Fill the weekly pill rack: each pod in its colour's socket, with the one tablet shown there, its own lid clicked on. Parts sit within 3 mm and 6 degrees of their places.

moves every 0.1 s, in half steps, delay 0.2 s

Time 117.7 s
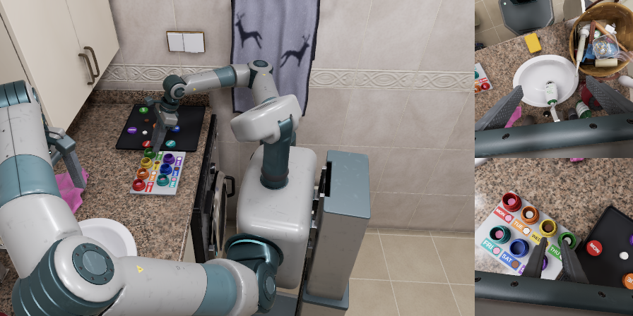C542 R420734535461590482460501592029e524683580 L409650385500600500478500402128e451602312

R456496629504504495500
R457496628505504497500
R456496629505504497500
R456498627505504497500
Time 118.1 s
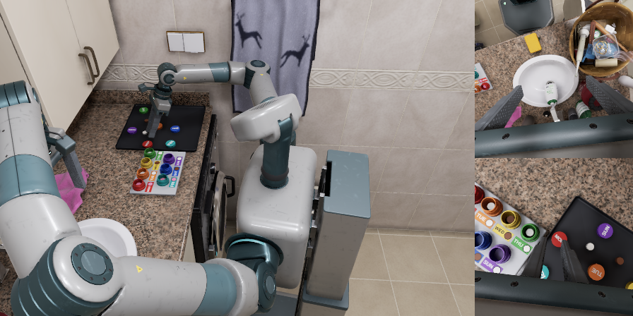C542 R412735558464592484462501592029e520683580 L409650385500600500478500402128e451602312

R454500628504504495500
R455506624504504495500e421496482
R462518609505504497500e427496482
R470532587505504497500
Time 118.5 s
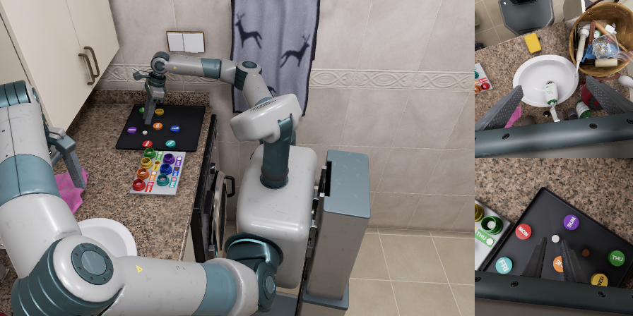C542 R404735580466593486463501593029e511683578 L409650385500600500478500402128e451602312

R481538554
R490536528
R495524509
R500512500503502500500
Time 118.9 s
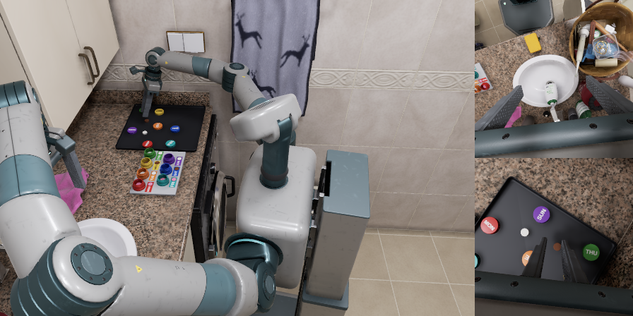C542 R399740596468594487465501594029e500684575 L409650385500600500478500402128e451602312

hold
hold
hold
hold
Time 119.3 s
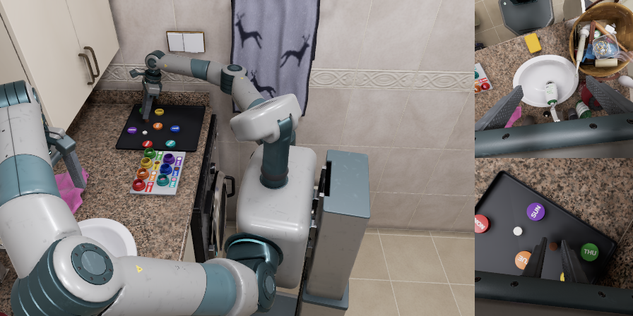C542 R398743598468594488466500594029e500685575 L409650385500600500478500402128e451602312

hold
hold
R501494496
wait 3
R501512498
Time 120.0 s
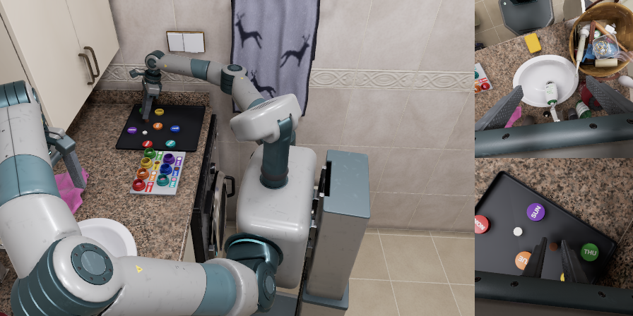C542 R398743598468594488466500594029e500685575 L409650385500600500478500402128e451602312

R501528498
R501538498
R501534498
R503522497
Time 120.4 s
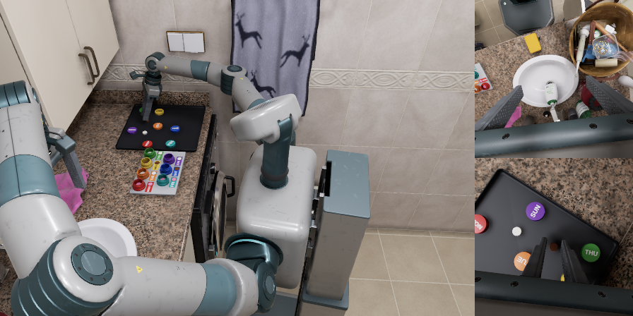C542 R398746598468594488466500594029e500685575 L409650385500600500478500402128e451602312

hold
R503500497
hold
hold
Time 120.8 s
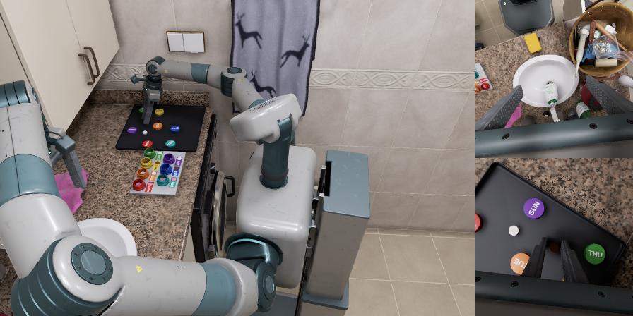C542 R398750598468594488466500594029e500687575 L409650385500600500478500402128e451602312

R501496498500500500484
hold
R503496497
hold
R503486497
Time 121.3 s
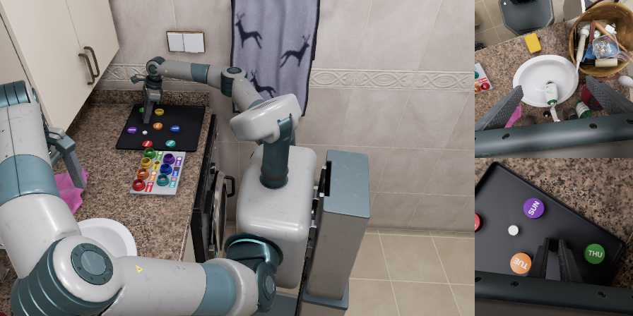C542 R398750598468594488466500594019e500687575 L409650385500600500478500402128e451602312

R503464497
R505438484
R515418460
R530420429
R543440401
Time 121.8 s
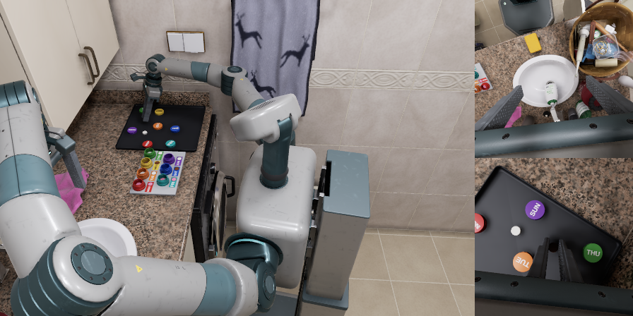C542 R398746597468594488466500594019e500686575 L409650385500600500478500402128e451602312

R550466378
R554484368
R555494364
R556498362
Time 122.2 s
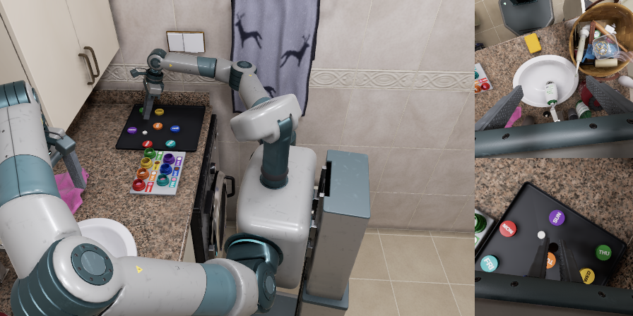C542 R404735583468594490466499594019e510683578 L409650384500600500478500402128e451602312

R556500362
R556498362e525496505
R558498364e516496503
R556498362e506496502
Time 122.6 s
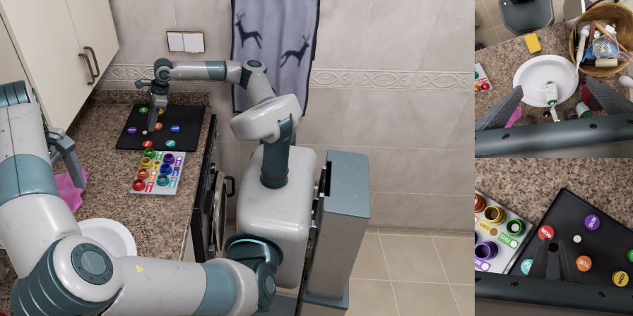C542 R413734561467594490466499594019e518683580 L409650385500600500478500402128e451602312

R556500362e498498499
R555502364e486498499
R553508373e477498497
R547516386
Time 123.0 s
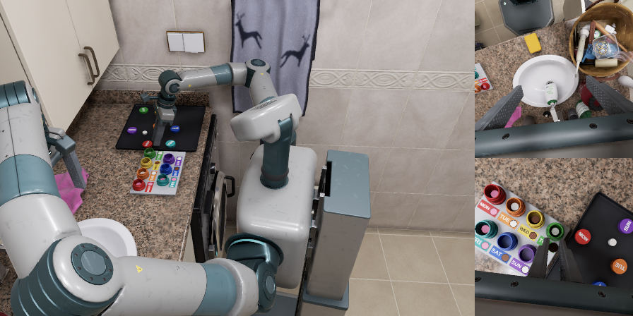C542 R422734538467594489466499594019e521682580 L409650384500600500478500402128e451602312

R535524413
R523530444
R511528470
R506518487
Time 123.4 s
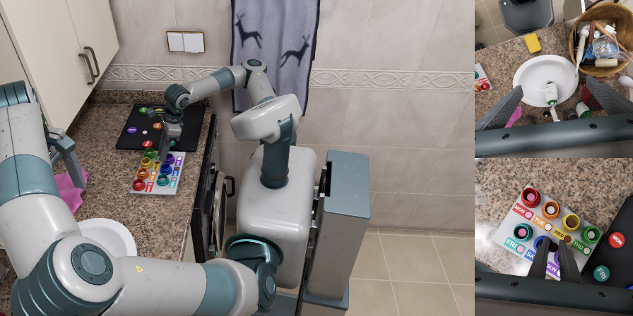C542 R430737519468594489466499594019e517682579 L409650384500600500478500402128e451602312

hold
hold
hold
hold
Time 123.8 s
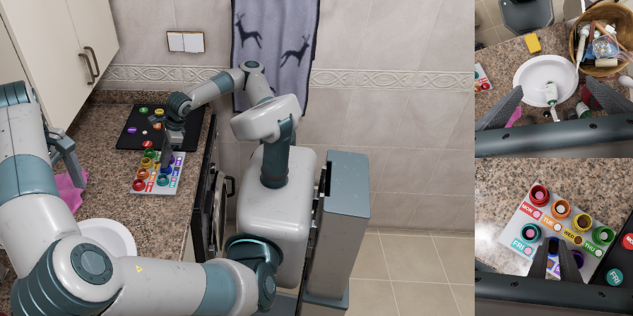C542 R431741515468594488466500594019e516683579 L409650385500600500478500402128e451602312

hold
hold
R503498500
hold
hold
R501498498
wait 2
R501502498
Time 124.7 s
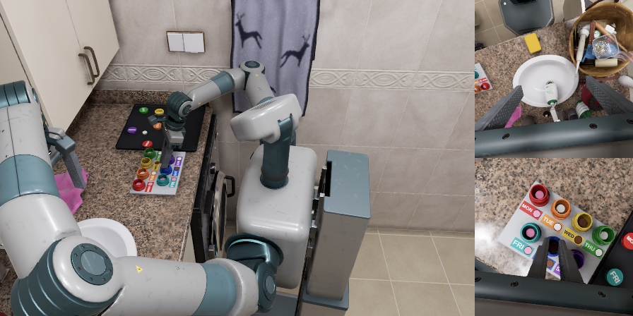C542 R431741515468594488466500594019e516683579 L409650384500600500478500402128e451602312

R503504497500500500510
R503504497500500500507
hold
R501500498
R500496500
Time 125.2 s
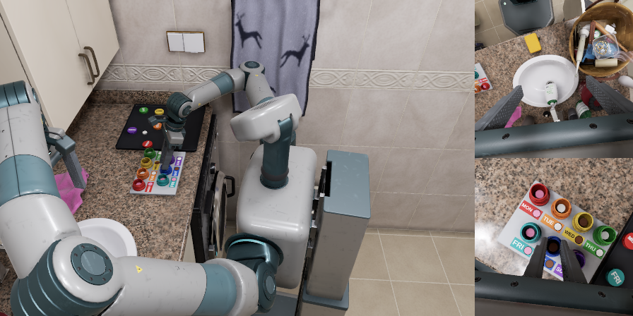C542 R431742515468594488466500594026e516684579 L409650384500600500478500402128e451602312

R498480506
R490462518
R476458548
R461464579
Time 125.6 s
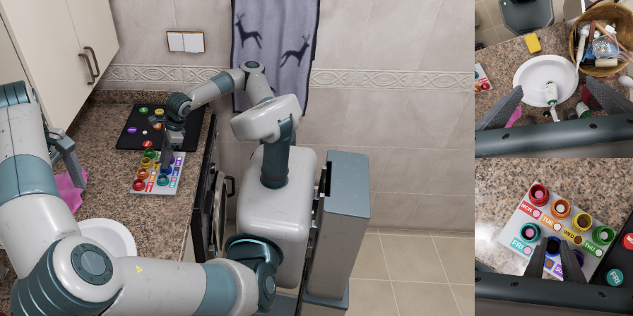C542 R431740516468594488466500594026e516684579 L409650384500600500478500402128e451602312

R447478606
R439488618500500500503
R437496624
R437496624e487498500
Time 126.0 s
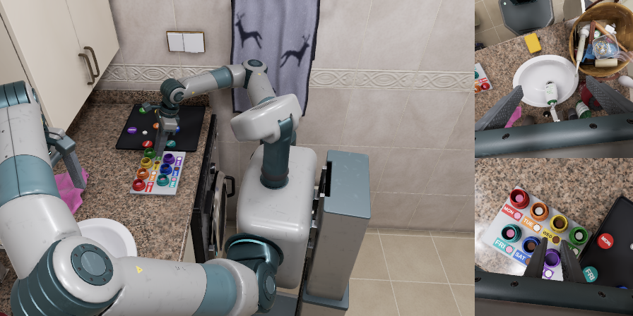C542 R424735529468594488466500594026e518682580 L409650384500600500478500402128e451602312

R437496624e480498499
R437498624e468498495
R436500626e459502493
R437506621e451504491
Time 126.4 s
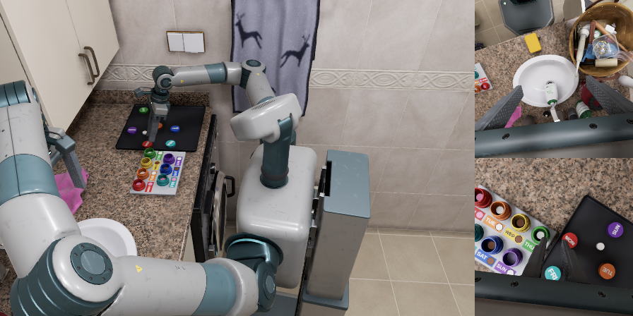C542 R413735551469594487465501594029e517682579 L409650385500600500478500402128e451602312

R444520606e452506489
R456534583
R471540554503502503500
R486538527
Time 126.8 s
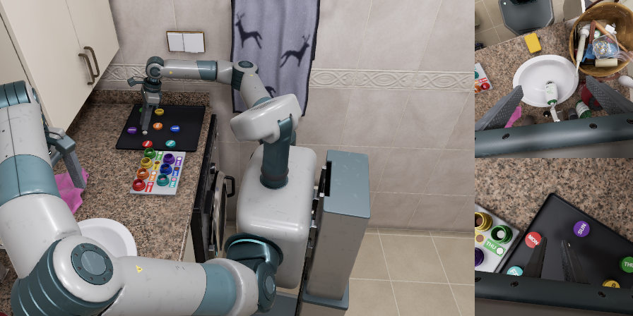C542 R403737571469594487465502594029e510683578 L409650385500600500478500402128e451602312

R497526510
hold
hold
hold
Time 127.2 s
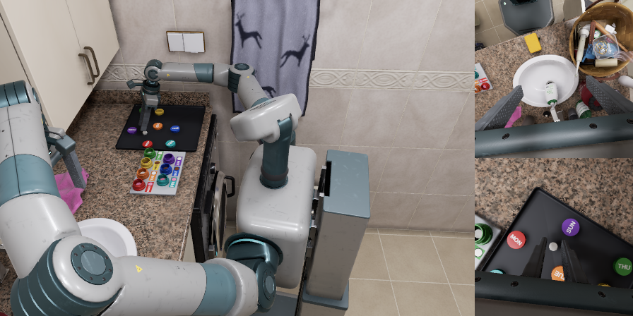C542 R400743576468594488466501594029e507685577 L409650385500600500478500402128e451602312

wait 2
R500514497
R501528496
R501538496
R503534497
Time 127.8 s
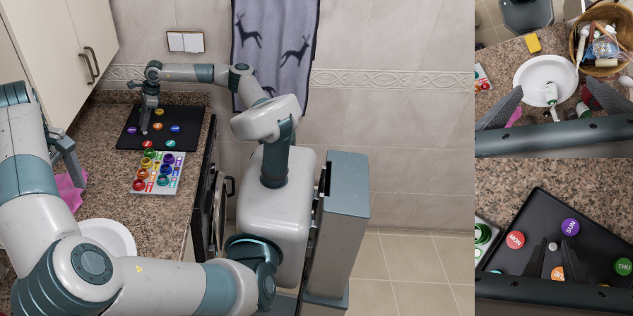C542 R400744576468594488466500594029e507685577 L409650385500600500478500402128e451602312

R501520498
R501508498
hold
hold
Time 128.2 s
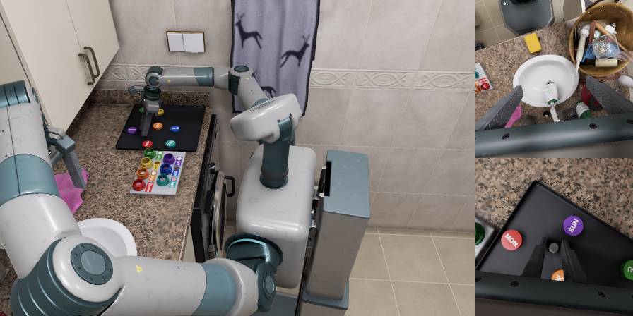C542 R400750576468594488466500594029e507687577 L409650385500600500478500402128e451602312

R503498497500500500484
hold
hold
hold
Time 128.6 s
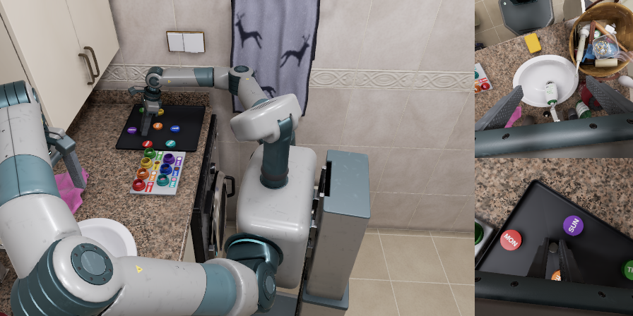C542 R400750576468594488466500594019e507687577 L409650385500600500478500402128e451602312

R501486498
R501468498
R507442488
R518422471
R535422448
R554436425
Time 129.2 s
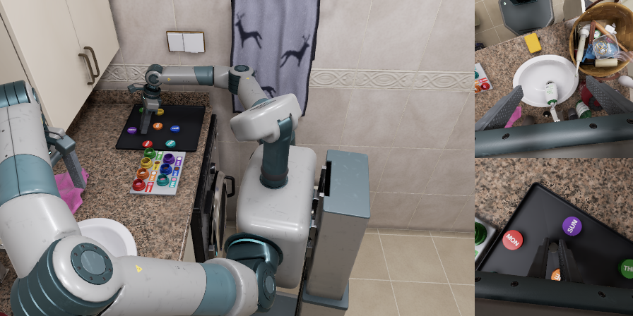C542 R400746576468594488466500594019e507686577 L409650385500600500478500402128e451602312

R566460407
R574482397
R575494393498498499500
R576498389
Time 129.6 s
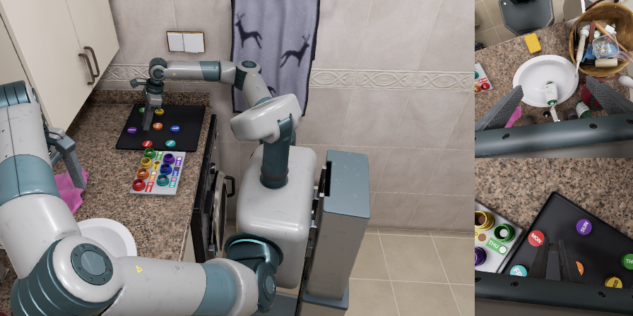C542 R407735565467594489467499594019e514683579 L409650384500600500478500402128e451602312

R577500390
R577502390
R571508398
R562518411e516498503
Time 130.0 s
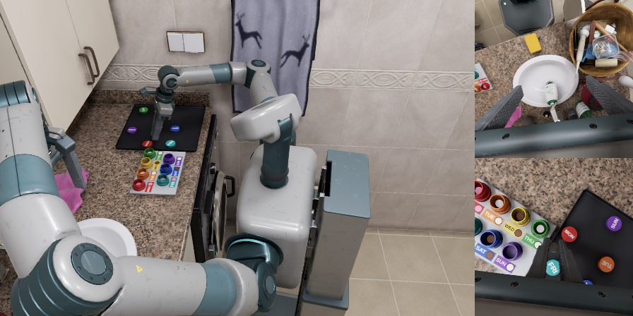C542 R420735548467594489466499594019e522683580 L409650385500600500478500402128e451602312

R547526433
R531530456
R517526476
hold
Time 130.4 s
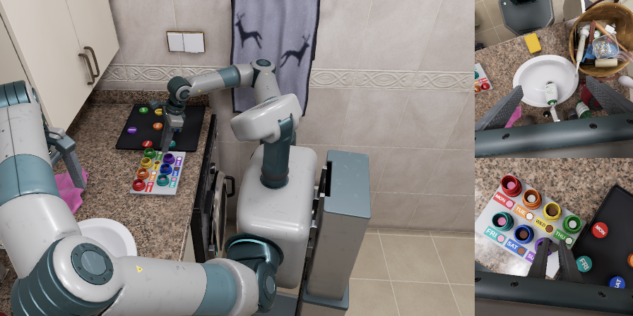C542 R430737532467594489466499594019e527682580 L409650384500600500478500402128e450602312

hold
hold
hold
R501502498
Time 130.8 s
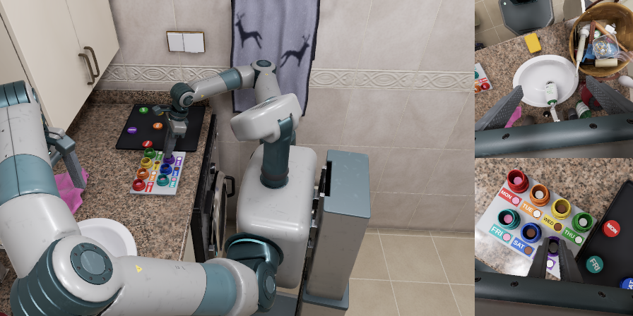C542 R432741530468594488466500594019e527683580 L409650385500600500478500402128e450602312

R501504498500500500510
R501504498500500500507
R501498498
R497482503
R490466510500496500500
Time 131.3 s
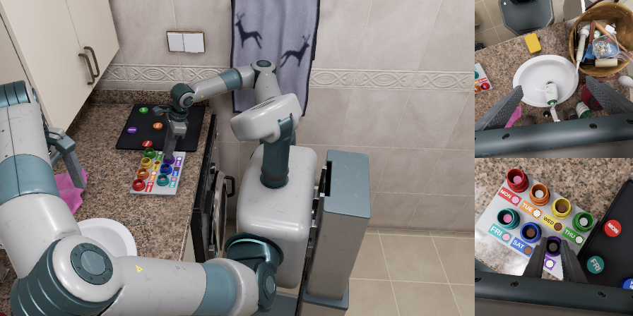C542 R432742530468594488466500594026e527683580 L409650385500600500478500402128e450602312

R472460528500472500500
R452464549500446500500
R436476566500424500500
R426486574502414501524
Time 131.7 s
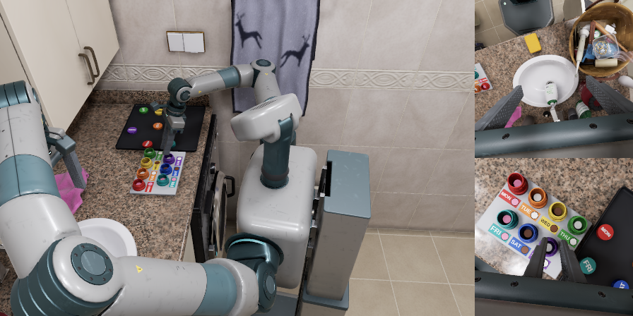C542 R430737533469594486458500591026e526683580 L409650384500600500478500402128e450602312

R424496580502410501500e409502488
R425506578502408501500e393502479
R433518569502416501500
R447532555502426501500
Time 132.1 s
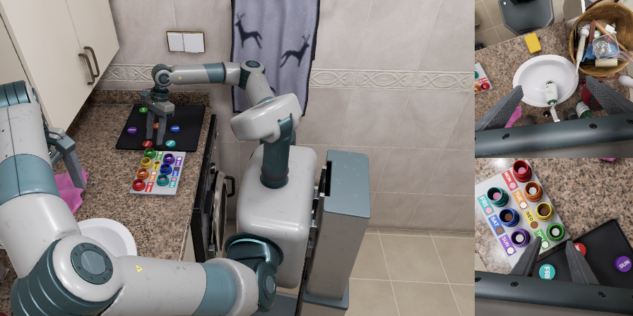C542 R417735546480594472420501560050e516683579 L409650385500600500478500402128e450602312

R466538535502446501500
R485536519502464501500
R495524506
R499510502504492501500
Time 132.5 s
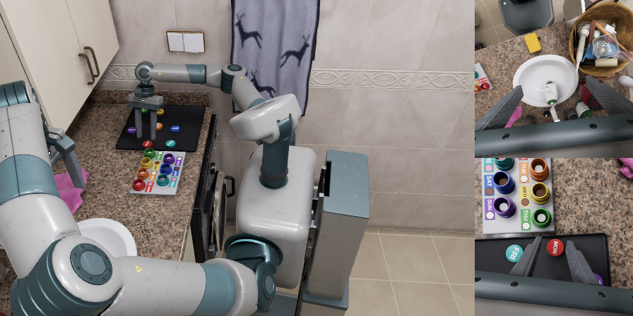C542 R408740555493594465403501523050e499685575 L409650385500600500478500402128e451602312

R501502498
hold
hold
R501498498500500500500
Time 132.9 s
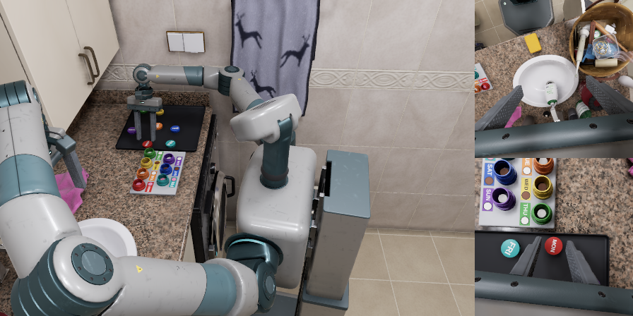C542 R408743556494594466402500517050e497686574 L409650385500600500478500402128e451602312

hold
hold
R501514498
R500530500
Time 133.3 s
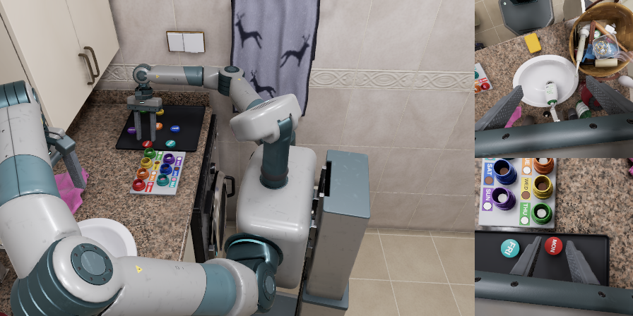C542 R408743556494594466402500517050e497686574 L409650385500600500478500402128e451602312

R500540500
R500536500
R501522498
hold
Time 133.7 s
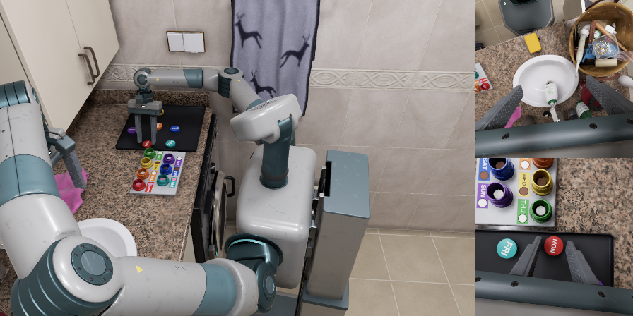C542 R408748556494594466402500517050e497687574 L409650385500600500478500402128e451602312

hold
hold
R501498498500500500478
hold
hold
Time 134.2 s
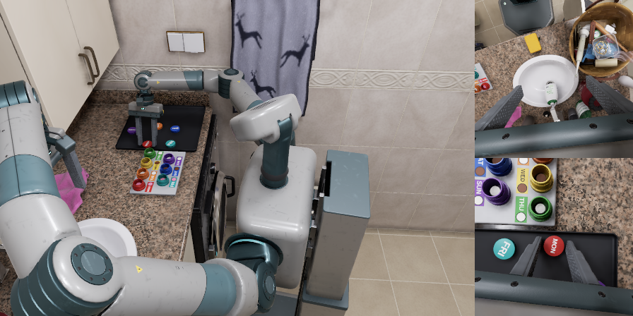C542 R408750556494594466402500517050e497689574 L409650385500600500478500402128e451602312

hold
R501494498
R501476498
R502454494
R503430474499504502500
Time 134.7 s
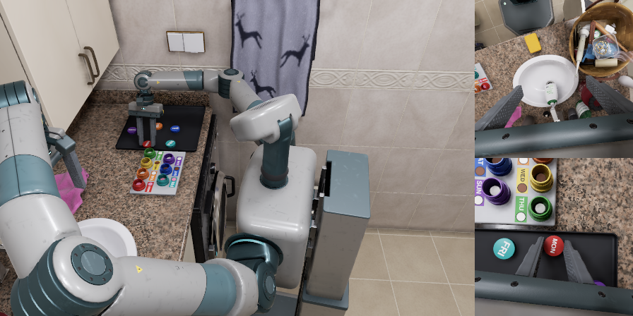C542 R408750556494594466402500517040e497689574 L409650385500600500478500402128e451602312

R505420450499510502500
R506430417496520502500
R506450391492526501500e518482507
R507472374490530502500e515492504
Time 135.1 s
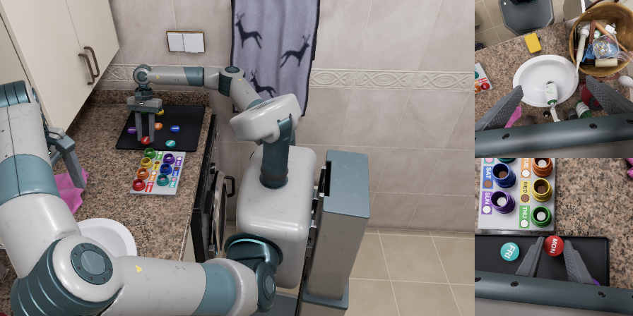C542 R408741553493594466402500520040e498686574 L409650385500600500478500402128e451602312

R508486367487532503500e510500503
R509494363489534504500e510506503
R509498363489534504500e500506500
R509500363489534504500e490504497
